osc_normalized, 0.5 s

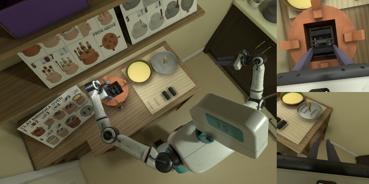R 393 -493 194, 60 29 -74, 42 -91 -1, 26. L 610 310 102, 2 -28 -96, -100 -4 0, 79. Base. Camera 180 311 1229, 28 -16 -95, -51 -86 0

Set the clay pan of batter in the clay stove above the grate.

[0.091, 0.029, -0.029, 0.033, 0.058, -0.035, 0.59, -0.046, -0.081, 0.366, 0.000, 0.000, 0.000, -0.24, 0.000, 0.000, 0.000]
